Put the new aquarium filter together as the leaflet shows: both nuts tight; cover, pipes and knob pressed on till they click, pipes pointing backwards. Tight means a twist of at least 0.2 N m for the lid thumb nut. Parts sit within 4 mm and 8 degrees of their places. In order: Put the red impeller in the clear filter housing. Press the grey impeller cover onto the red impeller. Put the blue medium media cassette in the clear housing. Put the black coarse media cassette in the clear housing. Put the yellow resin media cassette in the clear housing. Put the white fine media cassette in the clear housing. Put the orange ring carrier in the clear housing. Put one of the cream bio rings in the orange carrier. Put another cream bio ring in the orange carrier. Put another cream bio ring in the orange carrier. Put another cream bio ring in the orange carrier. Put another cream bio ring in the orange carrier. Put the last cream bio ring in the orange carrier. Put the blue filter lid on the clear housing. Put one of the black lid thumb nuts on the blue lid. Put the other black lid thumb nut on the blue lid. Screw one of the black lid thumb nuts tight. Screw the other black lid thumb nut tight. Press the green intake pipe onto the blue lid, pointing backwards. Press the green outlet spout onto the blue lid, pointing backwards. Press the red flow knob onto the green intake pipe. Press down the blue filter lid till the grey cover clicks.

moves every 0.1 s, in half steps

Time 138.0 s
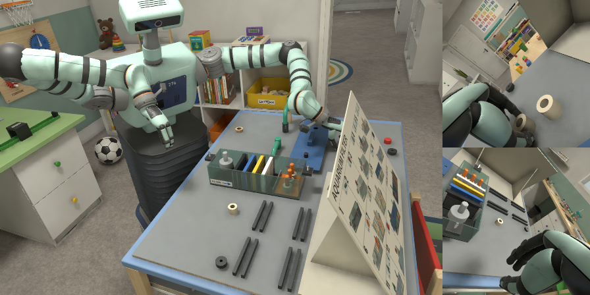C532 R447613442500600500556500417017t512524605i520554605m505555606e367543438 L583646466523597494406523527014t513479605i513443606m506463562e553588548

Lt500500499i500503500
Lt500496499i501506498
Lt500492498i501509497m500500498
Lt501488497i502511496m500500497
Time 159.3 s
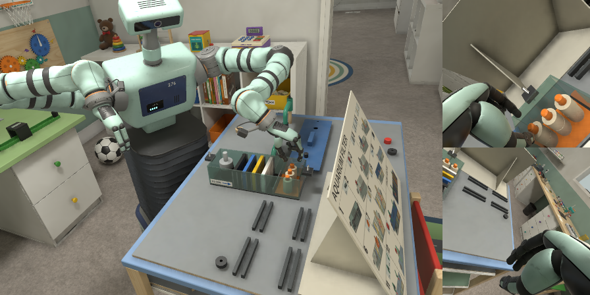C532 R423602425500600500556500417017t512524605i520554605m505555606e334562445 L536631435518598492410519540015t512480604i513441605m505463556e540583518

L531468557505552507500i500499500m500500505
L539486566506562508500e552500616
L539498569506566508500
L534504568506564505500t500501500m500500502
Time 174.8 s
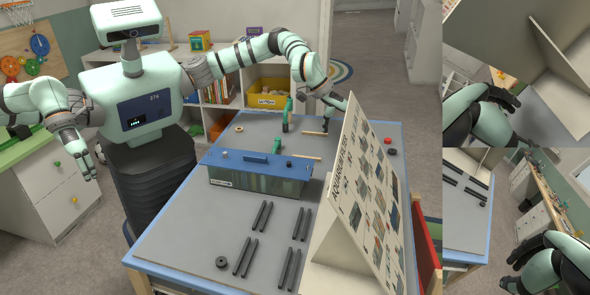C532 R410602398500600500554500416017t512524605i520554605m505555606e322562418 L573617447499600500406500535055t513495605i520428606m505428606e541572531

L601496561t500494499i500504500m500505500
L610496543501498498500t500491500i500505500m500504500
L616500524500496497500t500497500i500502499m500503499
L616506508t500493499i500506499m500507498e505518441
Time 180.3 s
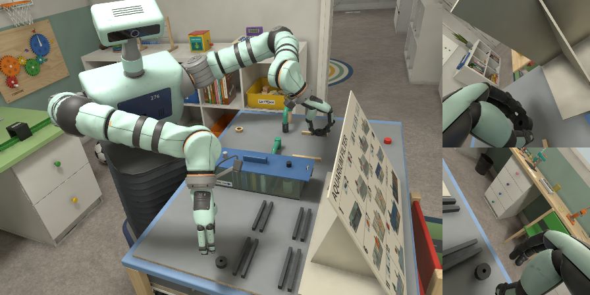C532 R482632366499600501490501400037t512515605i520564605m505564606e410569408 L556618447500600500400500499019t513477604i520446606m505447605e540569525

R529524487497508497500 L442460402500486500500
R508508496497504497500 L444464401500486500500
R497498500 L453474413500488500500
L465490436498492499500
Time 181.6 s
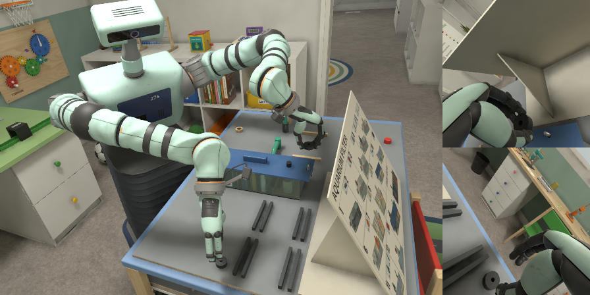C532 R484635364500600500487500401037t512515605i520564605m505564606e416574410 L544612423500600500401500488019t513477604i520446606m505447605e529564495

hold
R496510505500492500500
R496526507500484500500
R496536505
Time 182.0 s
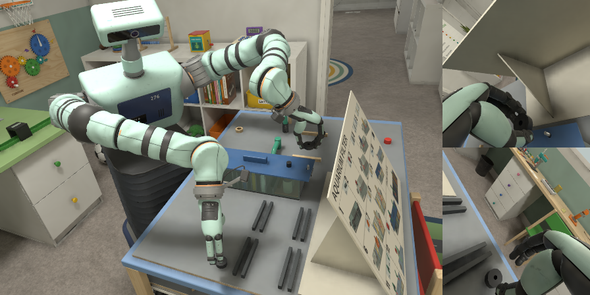C532 R484638365500600500493500400037t512515605i520564605m505564606e414575409 L544612423500600500401500488019t513477604i520446606m505447605e529564495

R497542503500496500500
R497536503
R497524503
R496512502
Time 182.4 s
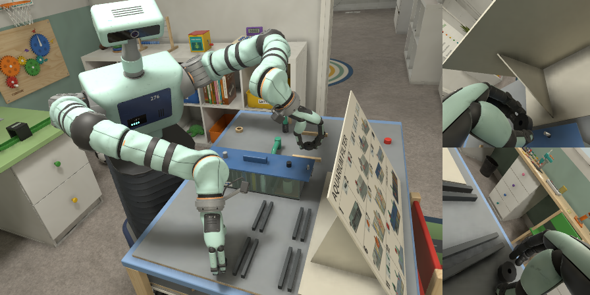C532 R484646365500600500495500400037t512515605i520564605m505564606e415580408 L544612423500600500401500488019t513477604i520446606m505447605e529564495

hold
hold
hold
Rt500506500i500495500m500494500
hold
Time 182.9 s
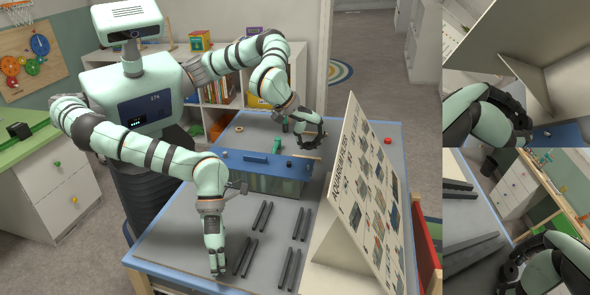C532 R484647365500600500495500400037t512515605i520564605m505564606e415580408 L544612423500600500401500488019t513477604i520446606m505447605e529564495

Rt500506500i500495500m500494500
Rt500505500i500495500m500494500
Rt500505500i500495500m500494500
Rt500505500i500495500m500494500
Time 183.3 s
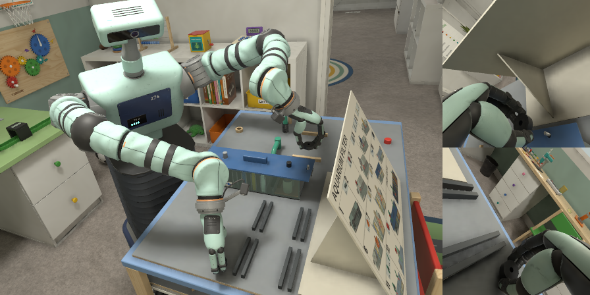C532 R484647365500600500495500400022t512522605i520557605m505556606e415580408 L544612423500600500401500488019t513477604i520446606m505447605e529564495

Rt500500499i501500500m500494500
Rt501506498i500497499m500497498
Rt501513496i499495498m500495497 Lt500485495m501506498
Rt501516496i499493498m500495497
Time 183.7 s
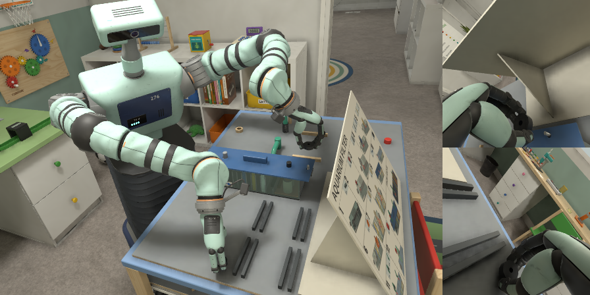C532 R484647365500600500495500400019t513522604i520555605m505553605e415580408 L544612423500600500401500488019t513477604i520446606m505447605e529564495

R497494503t501512497i499495499m500496498 L499508502
R497492503m500495498 L499530502
R496484507500494500500i499494499 L497544500500498500500
R496472520500482500500t501512497 L497546500
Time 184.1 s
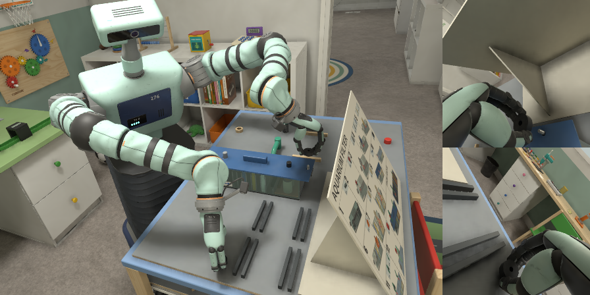C532 R484646365500600500496500400019t513523604i520556605m505554605e414579408 L544617423500600500401500487019t511477604i520446605m506446605e530567494

R495466537500464500500i499493498e466462487 L499532502
R492468556500446500500t501513497m500494498
R491470570501434498500t501515496i499492498m499493497 Lt502485496i498509497
R491472573501430498500t502516495m499492497 L496496502
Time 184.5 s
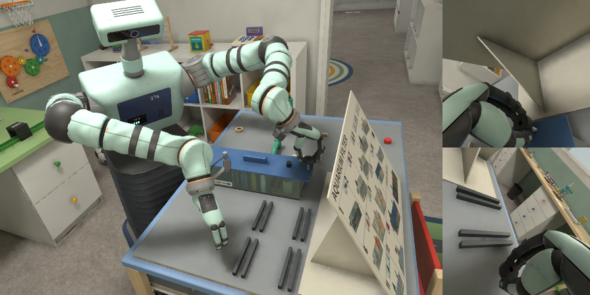C532 R483639376500600499534499406018t512524604i520555605m505554605e403570404 L544623423500600500401500487019t511477604i520446605m506446605e530569494

R489476572502428501500
R491478570502428501500i499492497
R492478572503428500500m500493497e458500485
R492478575503428500500
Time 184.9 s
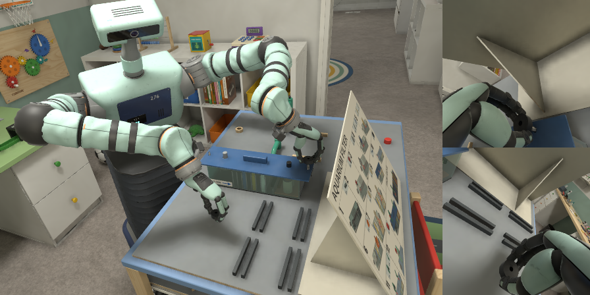C532 R481635392500600499578499438018t513524604i521556605m505553605e391567400 L544624423500600500401500487019t512478604i520446605m506446605e530569494

R492478575502430501500
R492480572500430500500 Lt503485496
R492480572501428498500
R492480572503428500500
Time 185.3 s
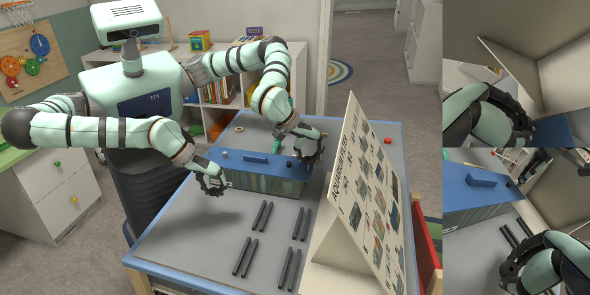C532 R480630408500600498599499487018t513524604i521556605m505553605e385569398 L544624423500600500401500487019t512478604i520446605m506447605e530569494

R492480572502428501500
R492482575502428501500
R492482575502428501500
R494482573503428500500
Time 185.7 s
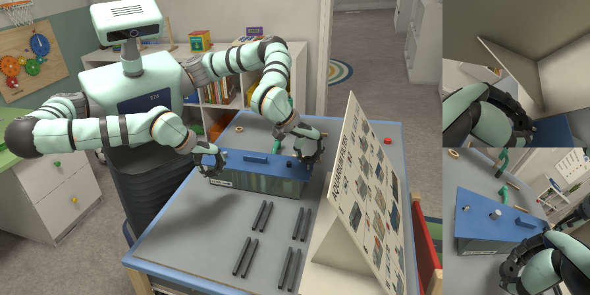C532 R478627424500600498591500541018t513524604i521556605m505553605e387574396 L544623423500600500401500487019t513478604i520446605m506447605e530569494

R494482573503428500500
R494482573502428501500
R492484575502428501500
R494488573502430501500e560518519
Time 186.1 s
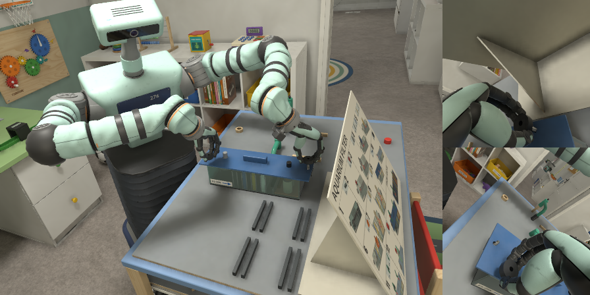C532 R477623440501600499556500583018t513524604i521556605m505553605e396580398 L544624423500600500401500487019t513478604i520446605m506447605e530569494

R494492563502438501500e557512522
R496498549500452500500
R496502530500470500500
R494502513
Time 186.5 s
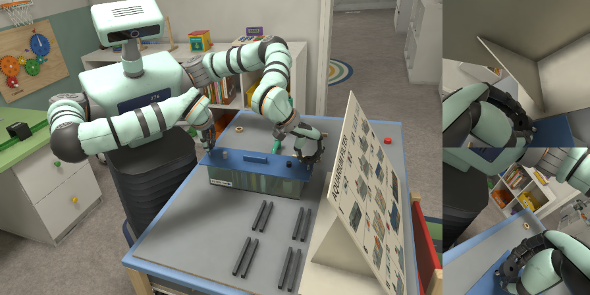C532 R476623450501600499523501597018t513524604i521556605m505553605e405582402 L544624423500600500401500487019t513478604i520446605m506447605e530569494

hold
Rt501515496i498491498
R499496502
hold
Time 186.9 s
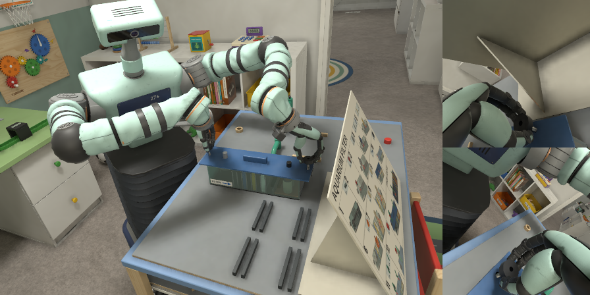C532 R476623450501600500522500598018t513524604i520555605m505553605e406582402 L544624423500600500401500487019t513478604i520446605m506447605e530569494

hold
R499496502
hold
R499498502
R499498502
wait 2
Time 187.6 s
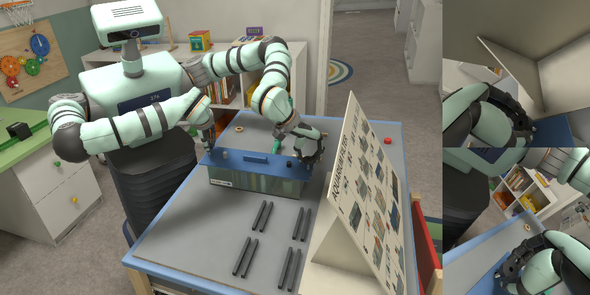C532 R476623451501600500522500598018t513524604i520555605m505553605e406582402 L544624423500600500401500487019t513478604i520446605m506447605e530569494

R497498500500500503500 L499500502501500498500
R497500500501500506500 L499504502
R498500499501500506500 L497506503501500498500
R498502499501500506500 L496506502
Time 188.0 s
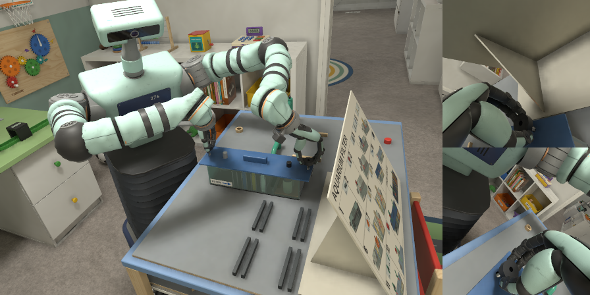C532 R476624450497600500522501598018t513524604i520555605m505553605e407582403 L544625423501600501401501487019t513478604i520446605m506447605e530570494

R497504500 L496506502
R496508502 L497506500
R496508502t500516495m500494498 L499506502
R499508502 L497504503
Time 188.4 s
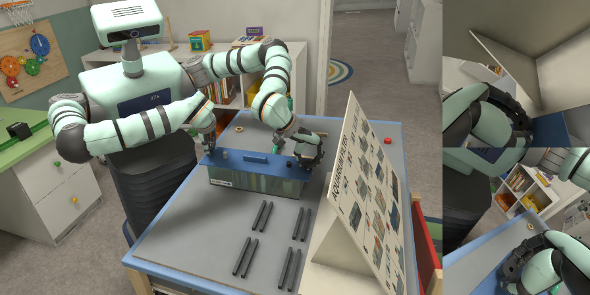C532 R476626450496600500522501598018t512524604i520555605m505553605e407584403 L544627423501600501401501487019t513478604i520446605m506447605e530571493

R499508502 L496500502
R497506500 L497498500
R497504500
hold
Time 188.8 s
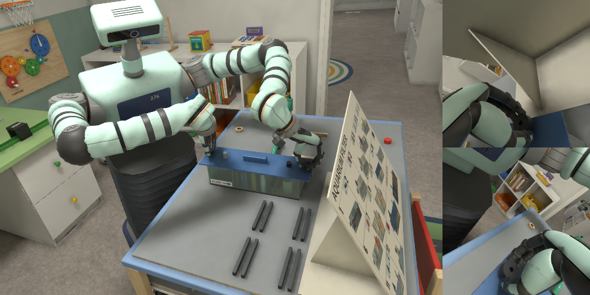C532 R476628450496600500522501598018t511524604i520555605m505553605e407585403 L544628423501600501401501487019t513478604i520446605m506447605e530571493

hold
R497498500498544499500 L499498502500544500500
R497498500498588499500 L499498502500588500500
R497498500498600499500e443440484 L499498502500600500500
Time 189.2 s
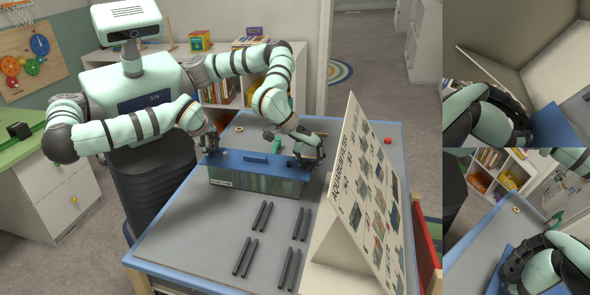C532 R476628450496600501560502580018t510524604i520555605m505553605e401581400 L544628423501600501404501528019t513478604i520446605m506447605e535574501

R496498499500602497500t503515495 L499498502499602502500
R496498499498600496500 L499498502499600502500
R497498500498594499500 L499498502499598502500
R496498502498596499500 L497498500499598502500
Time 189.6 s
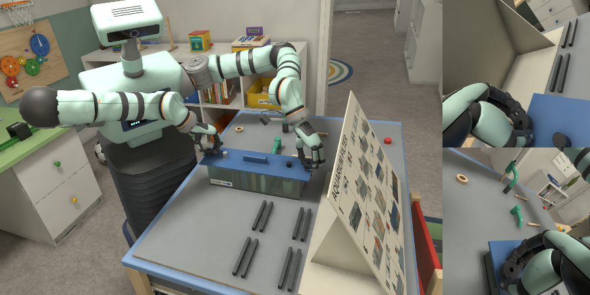C532 R476628450498600501597501526018t511524604i520555605m505553605e396561404 L544628423501600501442500582019t514477604i520446605m506447605e541580516

R496498502498600499500 L497498500499600502500
R497498503498602499500 L497498500500602500500
R497498503496600499500t504516495 L497498500500600500500
R497496503494568501500 L497496500499568502500
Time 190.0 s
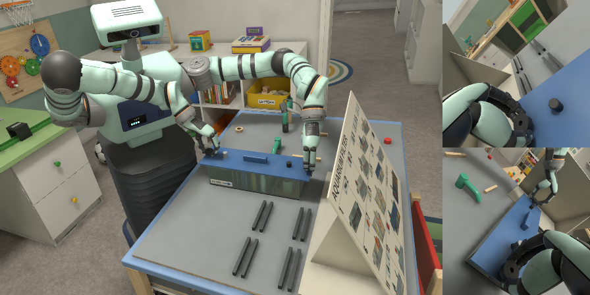C532 R476628450500600500585500447018t510523604i520554605m505553605e406547418 L544628422501600500521499598019t513478604i519446605m506447605e542586518

R499496502497526500500 L497496500497528503500
hold
Rt506516496
Rt505514496i499494498m500495498 Lt501487496i499508497m499505498
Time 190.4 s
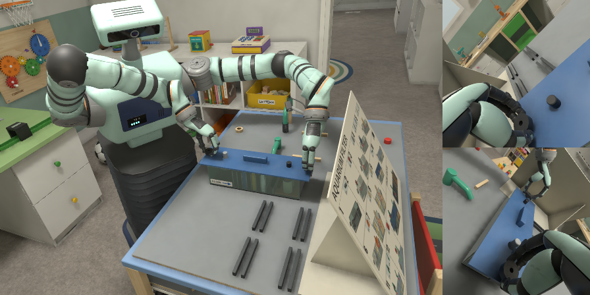C532 R476628450500600500581500442018t511523604i520554605m505553605e408545421 L544628422500600500527500596019t514478604i519446605m506447605e542588517

Rt502506499i500497499m500498499 L499498502500498500500t500494499i500503499m500502499
Rt499500500i500501500m500501500 L499498502501496498500t500501500i500499500m500499500
R499498502500498500500t499499500i500501500m500501500 Lt500501500i500499500
R499498502500494500500t499499500i500502500m500502500 L496498502500494500500t500502500i500498500m500498500
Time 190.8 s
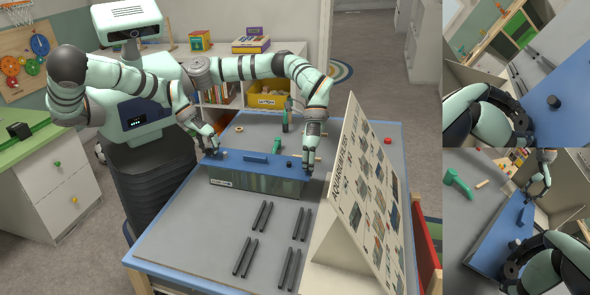C532 R476628450500600500582500443021t510521604i520556605m505554606e408545421 L544628422500600500525500597022t514480604i520444605m505446605e542588517

R499498502502464501500t500498500i500502500m500503500 L496498502500464500500t500502500i500498500m500498500
R496498502502426501500t500496500i500504500m500505500 L499496502500426500500t500504500i499495500m500495500
R494498501500406500500t502494500i500505500m500508500 L496494499498406499500i500494500m500492500
R496498499500400500500t502496500m500506500 L493494499498400499500i500496500m500494500e493466484
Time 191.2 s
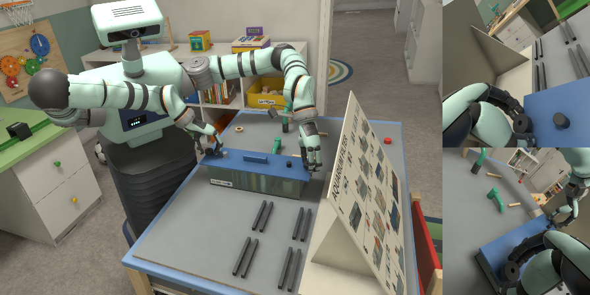C532 R476628451499600500599501486029t511518605i520559605m505559606e400554410 L544628422500600500478500598030t513482604i519440605m505441605e542583519

R498498499500398500500t502499500m500503500 L496496502500400500500t499501500m500497500
R500496500501400498500e482592453 L499496502500402500500
R502496501503400500500i500501500 L499496502500400497500
R500498500503398500500 L497496500501398498500
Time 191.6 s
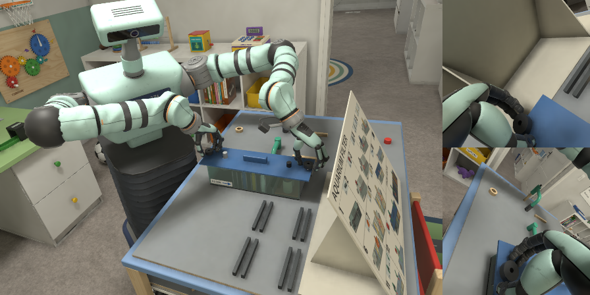C532 R476628450499600498575502566033t512517605i520562605m505563606e396570400 L544628423500600500412500547033t513484604i520438605m506438605e539577510

R499498502503396500500 L497494500501398498500
R497498503504398501500 L496494502501398498500
R496496505503428500500 L496494502501428498500
R499496504501470498500 L496494502503470497500
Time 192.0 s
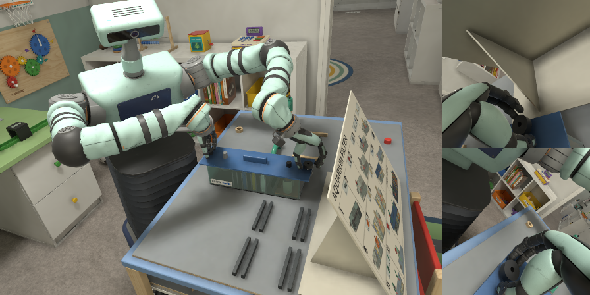C532 R476628450500600500523500597033t512517605i520562605m505562606e405584402 L545628422500600499401500487033t513484604i520438605m506438605e531572495

hold
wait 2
R497498500
hold
L497498500
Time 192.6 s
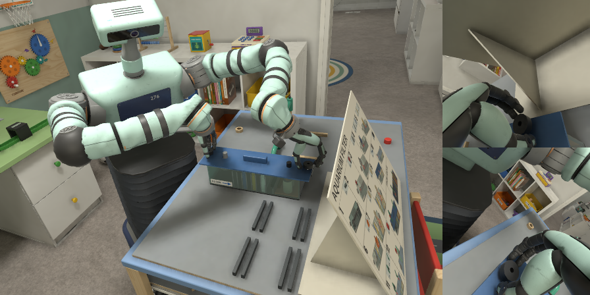C532 R476628451500600500522500598033t512517605i520562605m505562606e406585402 L544628422501600500401501486033t513484604i520438605m506438605e531572493

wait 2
Rt500501500i500499500m500498500 L497496503t500499500i500501500m500501500
Rt500505500i500495500m500494500 Lt500495500i500505500m500505500
Lm500505500
Rt500505500i500495500m500494500 Lt500495500i500505500m500505500
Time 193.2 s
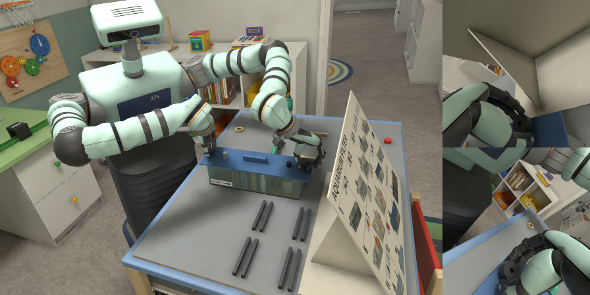C532 R476628451500600500522500597025t513520605i520558605m505557606e406585402 L544628423501600500401501486025t513480604i520442605m505442605e531572493

Rt500505500i500495500m500494500 Lt500496500i500505500m500505500
Rt500499500i500495500m500494500 Lt500501500i500505500m500505500
Rt500501500i500499500m500498499 Li500505500m500505500
Rt501508498i499498499m500496498 Lt500495499i500502499m500502499
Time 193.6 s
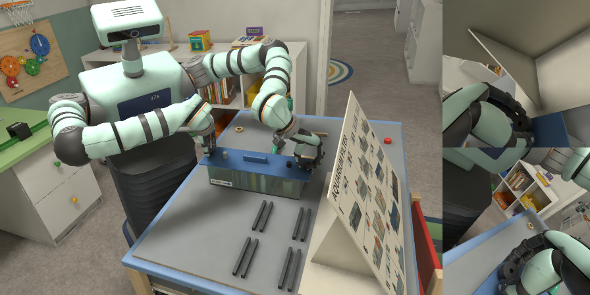C532 R476628451500600500522500598022t513520605i520555606m505554606e406585402 L545628423501600500401501486022t513480604i520446606m506446606e531572493

Rt501515496i499495498m500494497 Lt501487497i499504498m500504498
Rt502518495i499493498m500493497 Lt502481495i499506498m499506497
L496496502500502500500i499507498
R497496500499532502500t501516495i499492498m500491496 L499496502500532500500i499508498m499508497
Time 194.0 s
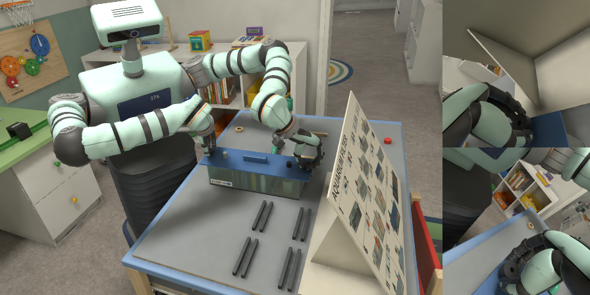C532 R476628451500600500526500597019t513523604i521555605m505554605e406585402 L544628422501600500400501491019t513477604i520446605m505445605e531572493

R497496500499574502500 L499498502499572502500t501485496
R497498500498596499500e449442486 L497496503499596502500e539528572
R497496500498602499500 L497496503500602500500
R497496500501602498500 L497498503500602500500
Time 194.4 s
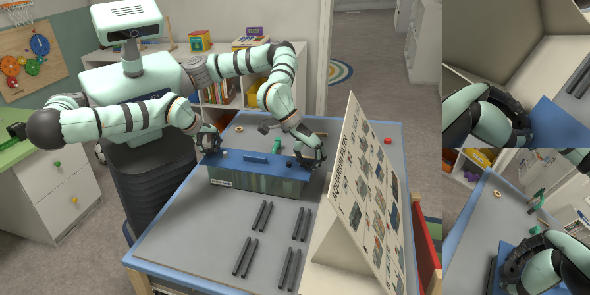C532 R476628450499600499583502555019t512523604i521555605m505554605e397572400 L544628422500600501419500558018t514476604i520446605m504445605e539577508

R497496500501598498500 L497498503499600502500
R496496502500598500500 L497498503499600502500
R496496502498602499500 L497496503499602502500
R499496502498602499500 L499496502499604502500
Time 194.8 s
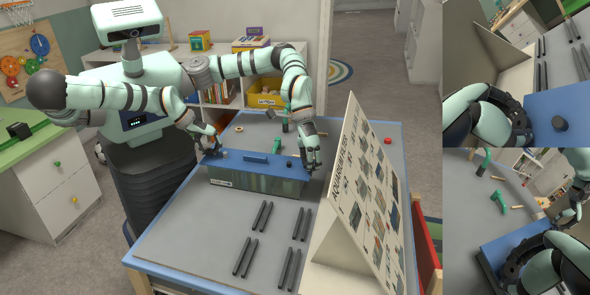C532 R476628450499600501598501482019t512523604i521555605m505553605e400554409 L544628423500600501482499598018t514476604i520446605m504445605e542582519

R499496502498602499500t504516496m500493498 L499496502499602502500t499486495
R497496500497576500500 L499496502497576500500
R497496500497534500500 L497496500497534500500
hold
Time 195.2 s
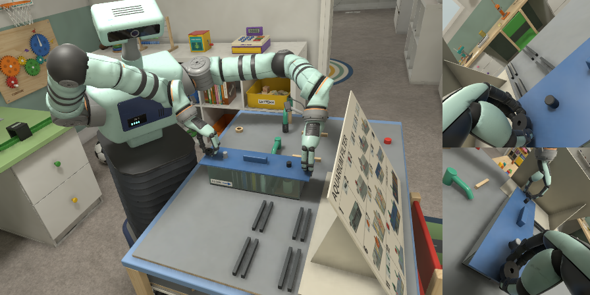C532 R476628450500600501581501441019t512523604i521554605m505554605e408545421 L544628423500600500526500596018t514477604i520446605m504445605e542587517

hold
R499496502
hold
hold
L497494503
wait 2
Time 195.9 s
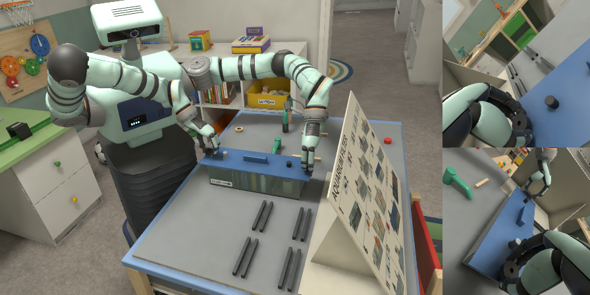C532 R476628450499600500581501441019t512522605i521554605m505553605e409545422 L544628423500600500526500597018t513477604i520446605m504445605e542587517

R499496502498498499500t503512497i498495499m500495498 Lt499489498i499505499m501506498
R499496502500496500500t501504499i499499499m500498499 L499494502500498500500t500497499i500502499m500502499
Rt500499500i500501500m500501500 L499494502500496500500t500501500i500499500m500499500
R499496502500490500500t500499500i501501500m500501500 L499496502500490500500t500501500i500499500m499499500
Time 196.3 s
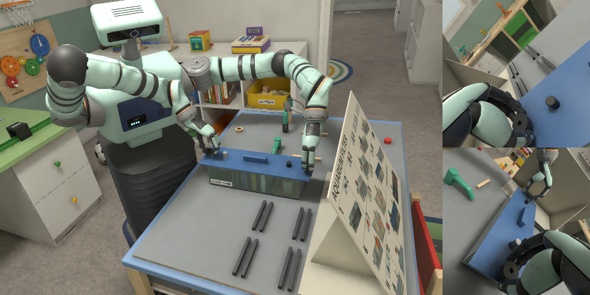C532 R476628450499600500583501444022t512521605i521556605m505554606e409545421 L544628423500600500523500597021t513478604i520445605m505444606e542587517

R497496503500456500500t500499500i501502500m500502500 L499496502501458498500t500502500i500498500m500498500
R497498503500422500500t500498500i500503500m500503500 L496496502501422498500t500502500i500498500m500498500
R496500499500404500500t500494500i500506500m500508500 L494496501500404500500t500505500i499494500m500494500
R496498499500398500500i499505500 L497496500500400500500i499494499m500494499e492470478
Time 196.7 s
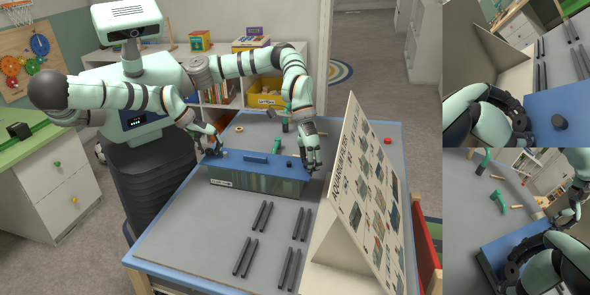C532 R476628451499600499600501490028t512518605i521559605m505558606e400554409 L544628423500600501474499597027t513480604i520441606m505441606e542582519

R497498500501400498500t500497500m500504500e466574448 L500494500500400500500m501496499
R500496500501402498500t501500499e484598453 L497494500500402500500i500499500m501499500
R500498500503400500500 L496496499501400498500
R497498500503396500500t500501500 L497496500501398498500m500501500
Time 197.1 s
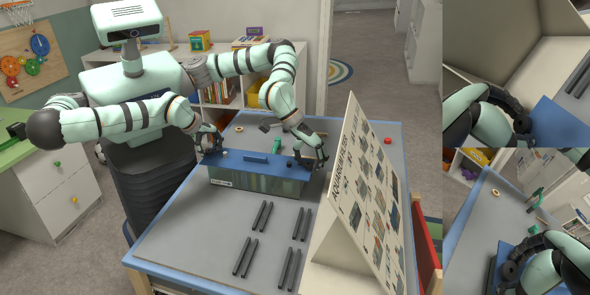C532 R476628450499600498572502569034t513516604i520562605m505562606e396572400 L544628423499600500410499543034t513483604i520438605m505437606e539576509

R497498503503396500500 L497496500501398498500
R499496504503400500500 L496494502503402497500
R499496504503434500500 L496494502503436497500t499500500
hold
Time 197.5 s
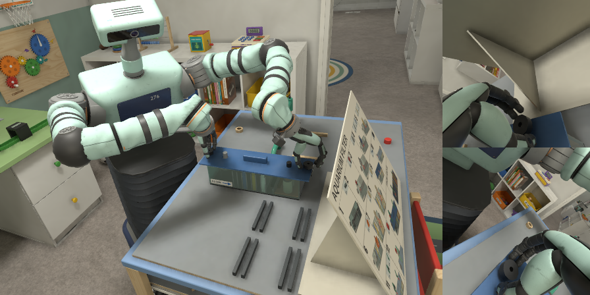C532 R476628450501600500522500598033t512516605i520562605m505562606e405585402 L545628422500600500401500488033t513484604i520438606m505438605e531571494

R496496505
L495496503502500501500
hold
hold
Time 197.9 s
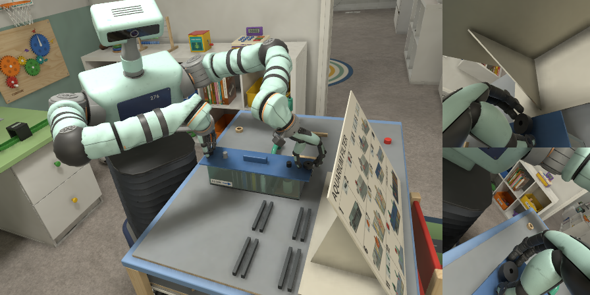C532 R476628451500600500522500598033t512516605i520562605m505562606e406585402 L544628423500600500401500487033t512484604i520438606m505438605e531571494

hold
hold
Rt500505500i500495500m500494499 Lt500496500i500506500m500505500
R497498500500498500500
R497498500t500505500m500494500 Lt500496500i500506500m500505500
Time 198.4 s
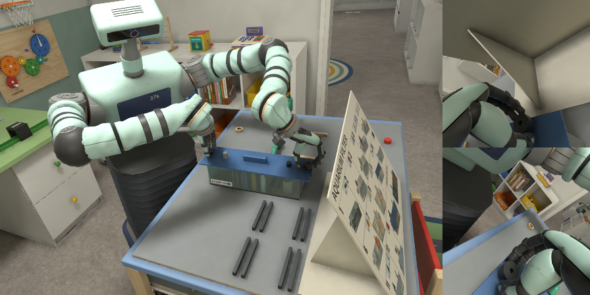C532 R476628451500600500521500598025t512520605i520558605m505557605e406585402 L544628423500600500401500487026t513481604i520443606m505442605e531571494

Rt500505500i500495500m500495500 Lt500496500i500506500m500505500
Rt501500500i500495500m500495500 Li500502500m500505500
Rt500499500i500495500m500495500 Lt500496500i500501499m500505500
Rt500504499i499499500m500499499 Lt500498500i500504499m500501500
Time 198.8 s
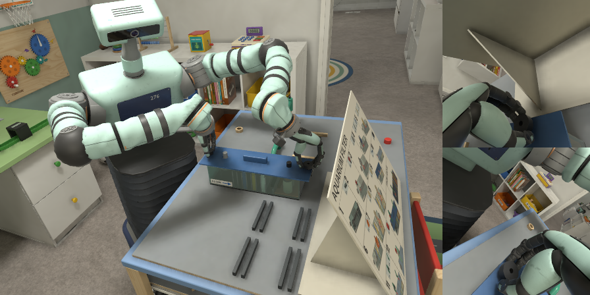C532 R476628451500600500521500598022t513520605i521554606m505554606e406585402 L544628423500600500401500487021t513479605i520444606m505445606e531571494

Rt501512497i499497499m500497498 L497496500t501492498i499507498m500503498
Rt502518495i499495498m500495497 Lt501489497i499508498m500504497
Rt502518495i499493498m500493497
R499496502500520500500i499492497m500492497 L496496502500520500500t501488497i499509498m500506498
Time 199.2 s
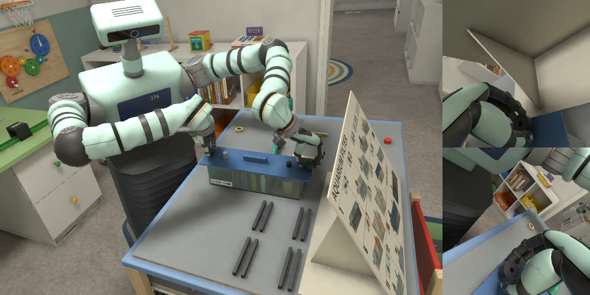C532 R476628451500600500523500597019t512523604i520555605m505554605e406585402 L544628423500600501401500490020t512477604i520445605m505445605e531571494

R497496500497562500500e463472485 L497496500500560500500t501487497
R496496502497592500500 L497496500500592500500m500507498e539526566
R497496500501602498500 L497496503498602499500t502486496i498510497
R497496500501602498500 L497496503499602502500t502484495m500507497
